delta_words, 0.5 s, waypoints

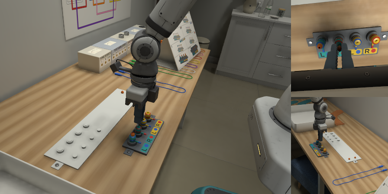R 18 392 515, 0 100 0, 37 0 93, 7. Base. Camera 464, 5 52 85, 100 -10 0

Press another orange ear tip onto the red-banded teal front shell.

R right 1 down 3 near 2 tipaway 0 close 1 B500500500
